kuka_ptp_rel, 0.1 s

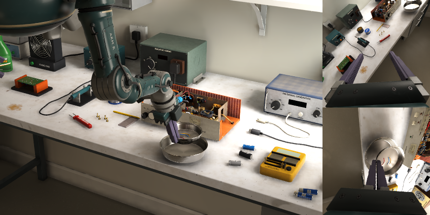R joints -7 12 -3 85 9 -56 96, 314 -255 86, 38 -3 -93, 92 -6 38, 2. L joints -41 36 33 89 107 -60 73, 228 358 226, 63 -48 -61, -72 -66 -22, 80. Torso joints 835. Camera -929 -941 858, 78 46 -43, 51 -86 0

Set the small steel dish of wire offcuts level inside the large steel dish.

R: PTP_REL {A1 0.46, A2 -0.16, A3 -0.12, A4 -1.50, A5 -0.05, A6 1.04, A7 -0.15}
R: GRIP(0.0)
